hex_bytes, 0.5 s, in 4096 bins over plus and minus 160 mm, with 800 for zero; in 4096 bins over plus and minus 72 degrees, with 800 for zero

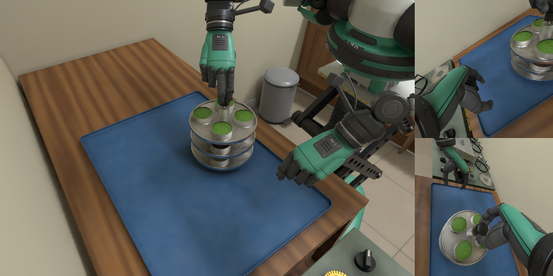R 39 376 548, 1 100 1, -5 1 -100, 28, tips 15 25 124, 24 68 126, 6 68 125, -10 43 56, -22 42 51. L 188 474 387, -10 97 23, 89 -1 45, 31, tips 15 -15 124, 15 -79 125, 6 -43 74, -9 -40 66, -21 -39 60. Camera 1410, -1 69 72, 100 1 0

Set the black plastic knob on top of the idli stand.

7FE80284F800800800DBB800800800800800800800800800800800800800800800800800800800800800ABC800800800800800800800800800800800800800800800
